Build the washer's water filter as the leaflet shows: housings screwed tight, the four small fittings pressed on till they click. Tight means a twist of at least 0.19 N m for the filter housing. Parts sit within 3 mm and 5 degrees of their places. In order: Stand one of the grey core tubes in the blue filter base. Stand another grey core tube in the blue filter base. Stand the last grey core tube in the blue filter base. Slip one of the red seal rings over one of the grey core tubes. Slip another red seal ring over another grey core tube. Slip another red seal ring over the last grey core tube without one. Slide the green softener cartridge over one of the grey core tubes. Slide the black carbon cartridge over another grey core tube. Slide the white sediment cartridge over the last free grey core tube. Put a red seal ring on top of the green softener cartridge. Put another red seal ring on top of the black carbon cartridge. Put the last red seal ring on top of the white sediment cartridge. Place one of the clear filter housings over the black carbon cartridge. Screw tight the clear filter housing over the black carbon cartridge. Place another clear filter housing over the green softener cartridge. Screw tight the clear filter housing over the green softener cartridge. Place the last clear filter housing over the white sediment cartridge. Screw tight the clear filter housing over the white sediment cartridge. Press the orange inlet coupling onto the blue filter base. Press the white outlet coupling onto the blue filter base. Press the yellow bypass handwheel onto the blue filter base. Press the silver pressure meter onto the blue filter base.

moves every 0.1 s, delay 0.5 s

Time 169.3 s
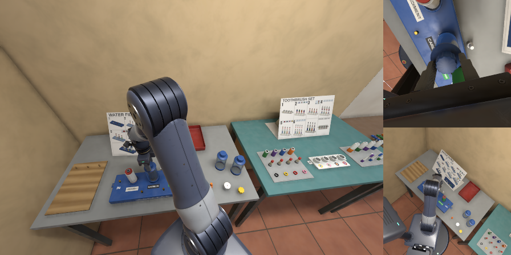C542 R444659352500600500482500598045e481539307

R501500500499447501500
R501499500499459501500
R501499500500473500500
R500499500500486500500
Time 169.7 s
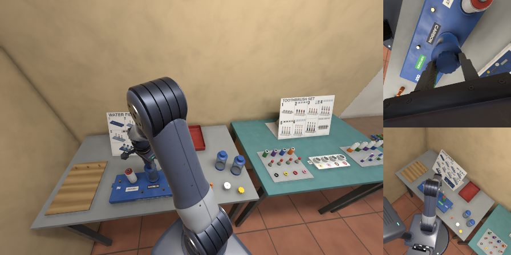C542 R444659352500600500415501552045e481539307

hold
R501500500
R501500499500500500479
hold
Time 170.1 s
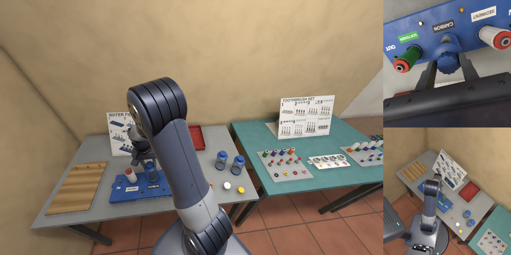C542 R444659352500600499402500481045e481539308

hold
hold
R502499500501504500500
R502500500501524500500
